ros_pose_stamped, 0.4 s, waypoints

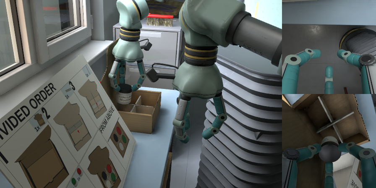R 510 -145 855, 9 -6 -99, 6 100 -5, 42, tips 0 -27 146, 26 16 146, -26 15 146. L 480 219 890, 0 0 -100, -3 -100 0, 40, tips 0 28 147, 24 -14 147, -24 -14 147. Base. Camera 768 657 1199, -33 -85 -41, -93 36 2
right_pose: {position: {x: 0.5105, y: -0.1454, z: 0.8547}, orientation: {x: 0.027, y: 0.998, z: -0.028, w: 0.044}}
right_gripper: {position: 0.0425}
right_thumb: {thumb_x: 0.0000, thumb_y: -0.0272, thumb_z: 0.1464}
right_index: {index_x: 0.0264, index_y: 0.0156, index_z: 0.1461}
right_middle: {middle_x: -0.0256, middle_y: 0.0152, middle_z: 0.1462}
left_pose: {position: {x: 0.4805, y: 0.2191, z: 0.8904}, orientation: {x: -1.000, y: 0.017, z: 0.001, w: 0.001}}
left_gripper: {position: 0.0397}
left_thumb: {thumb_x: 0.0000, thumb_y: 0.0282, thumb_z: 0.1466}
left_index: {index_x: 0.0241, index_y: -0.0140, index_z: 0.1468}
left_middle: {middle_x: -0.0239, middle_y: -0.0137, middle_z: 0.1468}
base: {forward: 0.0000, left: 0.0000, turn_left: 0.000}

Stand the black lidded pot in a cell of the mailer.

right_pose: {position: {x: 0.5097, y: -0.1459, z: 0.8356}, orientation: {x: 0.018, y: 0.999, z: -0.027, w: 0.042}}
right_gripper: {position: 0.0281}
right_thumb: {thumb_x: 0.0000, thumb_y: -0.0183, thumb_z: 0.1430}
right_index: {index_x: 0.0162, index_y: 0.0092, index_z: 0.1420}
right_middle: {middle_x: -0.0147, middle_y: 0.0087, middle_z: 0.1420}
left_pose: {position: {x: 0.4806, y: 0.2191, z: 0.8902}, orientation: {x: -1.000, y: 0.017, z: 0.001, w: 0.001}}
left_gripper: {position: 0.0399}
left_thumb: {thumb_x: 0.0000, thumb_y: 0.0290, thumb_z: 0.1469}
left_index: {index_x: 0.0239, index_y: -0.0139, index_z: 0.1471}
left_middle: {middle_x: -0.0242, middle_y: -0.0137, middle_z: 0.1470}
base: {forward: 0.0000, left: 0.0002, turn_left: 0.001}
